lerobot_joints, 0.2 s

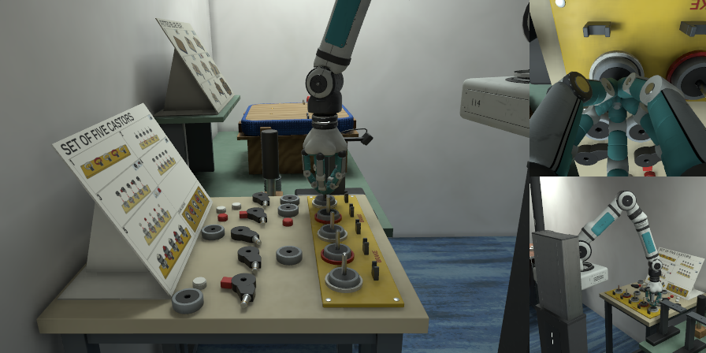R joints 37 39 121 0 21 -62, 400 -256 52, -1 0 -100, 90 43 -1, 3, tips 0 -10 146, 9 -3 146, 5 7 146, -6 8 146, -10 -3 146. Torso joints 751. Base. Camera 662 682 399, -12 -94 -31, -99 13 -4
{"j1.pos": 37.0, "j2.pos": 38.6, "j3.pos": 121.2, "j4.pos": -0.4, "j5.pos": 20.8, "j6.pos": -62.0, "grip.pos": 2, "thumb_x.pos": 0.0, "thumb_y.pos": -10.3, "thumb_z.pos": 145.6, "index_x.pos": 8.7, "index_y.pos": -3.2, "index_z.pos": 146.2, "middle_x.pos": 5.1, "middle_y.pos": 7.1, "middle_z.pos": 146.2, "ring_x.pos": -5.6, "ring_y.pos": 7.6, "ring_z.pos": 146.0, "little_x.pos": -9.7, "little_y.pos": -3.2, "little_z.pos": 145.8, "t1.pos": 751.5, "forward.pos": 0.0, "left.pos": 0.0, "turn_left.pos": 0.0}

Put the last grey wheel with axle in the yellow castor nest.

{"j1.pos": 36.9, "j2.pos": 38.7, "j3.pos": 121.2, "j4.pos": -0.4, "j5.pos": 20.6, "j6.pos": -62.0, "grip.pos": 2, "thumb_x.pos": 0.0, "thumb_y.pos": -11.5, "thumb_z.pos": 145.7, "index_x.pos": 9.8, "index_y.pos": -3.4, "index_z.pos": 146.2, "middle_x.pos": 6.1, "middle_y.pos": 7.2, "middle_z.pos": 146.3, "ring_x.pos": -5.6, "ring_y.pos": 8.7, "ring_z.pos": 146.1, "little_x.pos": -10.9, "little_y.pos": -3.3, "little_z.pos": 145.8, "t1.pos": 751.5, "forward.pos": -0.1, "left.pos": 0.0, "turn_left.pos": 0.0}
